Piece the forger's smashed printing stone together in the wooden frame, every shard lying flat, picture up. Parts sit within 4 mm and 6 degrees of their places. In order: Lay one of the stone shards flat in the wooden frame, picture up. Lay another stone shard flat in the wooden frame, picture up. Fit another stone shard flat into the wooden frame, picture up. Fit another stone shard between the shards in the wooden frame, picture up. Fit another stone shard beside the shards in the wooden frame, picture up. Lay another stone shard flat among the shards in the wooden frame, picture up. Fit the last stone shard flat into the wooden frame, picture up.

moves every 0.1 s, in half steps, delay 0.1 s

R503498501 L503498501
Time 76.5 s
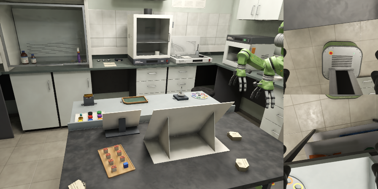C522 R692621615500600500511500401126t518426647i518574647m482574647r482426647e763582633 L699621543500600500488500599126t518574647i518426647m482426647r482574647e773582539

R503504501 L503504501
R502518499e500520500 L502520499e500520500
R502534499e500536500 L502534499e500536500
R501544502e500544500 L500542500e500544500
R501540502e500542500 L500540500e498542501
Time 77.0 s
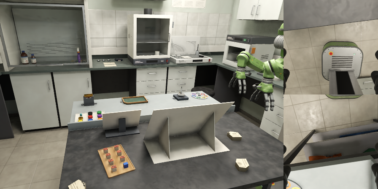C522 R692628615500600500512500401126t518426647i518574647m482574647r482426647e763589633 L699628543500600500488500599126t518574647i518426647m482426647r482574647e773589539

R502532499e499534498 L503532501e500534500
R502516499e499518498 L503514501e500518500
R503502501 L503502501
hold
hold
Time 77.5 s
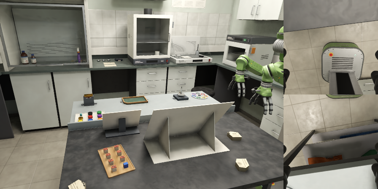C522 R692632615500600500511500401126t518426647i518574647m482574647r482426647e763593633 L699632543500600500488500599126t518574647i518426647m482426647r482574647e773593539

hold
hold
B503504499
B509512498
B517522497
B524532496
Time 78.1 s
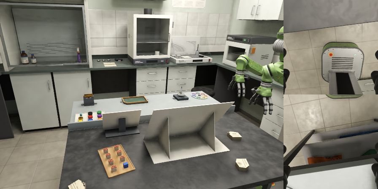C522 R691632613500600499511499401126t518426647i518574647m482574647r482426647e760593628 L698632541500600499489501599126t518574647i518426647m482426647r482574647e769593534

B529540495
B534545494
B537549493
B538551492
B537550492
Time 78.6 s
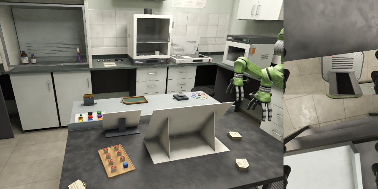C522 R676632589500600500509500400126t518426647i518574647m482574647r482426647e746593602 L681633517500600500491500600126t518574647i518426647m482426647r482574647e752593508

B535547493
B532542494
B528536495
B522528496
B514519497
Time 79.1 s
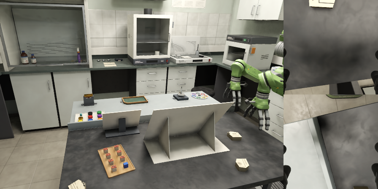C522 R661632566500600500506500400126t518426647i518574647m482574647r482426647e732593580 L664633494500600500493500600126t518574647i518426647m482426647r482574647e737593486

B506509499
hold
hold
hold
hold
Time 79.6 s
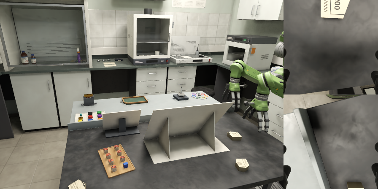C522 R659632564500600500506500400126t518426647i518574647m482574647r482426647e731593578 L663632492500600500494500600126t518574647i518426647m482426647r482574647e735593484

hold
hold
hold
hold
hold
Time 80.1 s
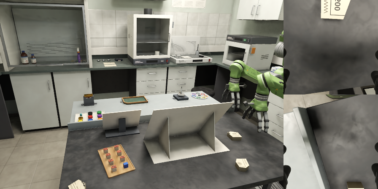C522 R658633563500600500506500400126t518426647i518574647m482574647r482426647e731593578 L662633491500600500494500600126t518574647i518426647m482426647r482574647e735593484

R494500475500484500500t500501500i500499500m500499500r500501500 L500498488500482500500t500499500i500501500m500501500r500499500
R485500446500468500500t500507500i500494500m500494500r500506500e470506483 L495500473500460500500t500493500i500507500m500507500r500493500e496500498
R477500415500452500500t500512500i500488500m500488500r500512500 L490502459500440500500t500488500i500512500m500512500r500488500
R470502393500438500500t500509500i500494500m500494500r500506500 L490502450500426500500t500489500i500511500m500511500r500489500
R468500383498430501500t500509502i500486503m500486503r500515503 L488498444500416500500t500491500i500511500m500511500r500489500
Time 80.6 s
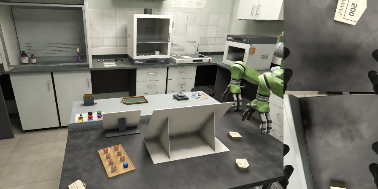C522 R655633550501600500534500406113t518436647i518565647m482565647r482435647e722593572 L660633485500600500460500592113t518564647i518436647m482436647r482564647e733594482

R468500378498428501500t500496500i500499500m500499500r500501500e448476448 L490500443500414500500t500494500i500504500m500504500r500496500
R468500378498428501500t500499499i500498499m500498499r500501499e447472442 L490500443498414501500t500495500i500504500m500504500r500496500e484502486
R468498378497428502500t500500499i500502498m500502498e445476435 L490500443498414501500t500496500i500504500m500504500r500496500e484494486
R468500378497428502500t500506501i500494501m500494501r500506501 L489500445500412500500t500501500
R468502378497428502500t500522501i500469500m500469500r500531500 L488498444500412500500t500499500e478496483
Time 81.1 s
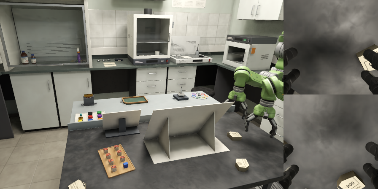C522 R645633517501600501585500448106t518438647i518560647m482560647r482439647e707586555 L657633469500600500406500533095t518555647i518444647m482444647r482556647e729595478

R468506385497432502500t500500499i500501499m500501499r500499499 L488500444499412498500i500504500m500504500r500496500e481488481
R472514399497440502500 L488500444497414499500t500488500i500519500m500519500r500481500
R481522429497456502500 L486498447498414501500t500499500i500502500m500502500r500498500e477492482
R489526460497474502500i500508499m500508499e483502473 L482498452498414501500i500495500m500495500r500505500e476484480
R498518485t500499500 L478498457498412501500
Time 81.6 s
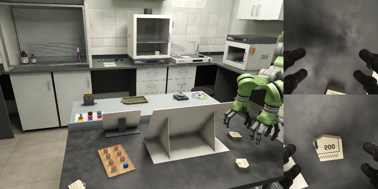C522 R638638491501600501600499498103t518440646i518559647m482559647r482441647e697579539 L652633453500600500412501453081t518551647i518454647m482454647r482546647e723592473

R500506500r500499500 L474498459498412501500
L469498463498412501500
L466500465500412500500
L461500468500412500500
L456498471498412501500
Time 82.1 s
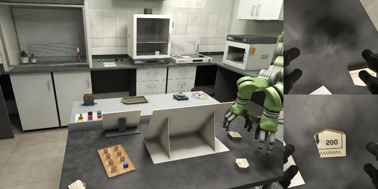C522 R637639490500600500600500500106t518439646i518561647m482561647r482439646e697580539 L644634442501600501476501403092t518554647i518446647m482446647r482554647e711594467

Re497498499 L455498477498414501500e451496479
L451498479498414501500
L449498483498412501500
L448500481498412501500
L451506482499418503500
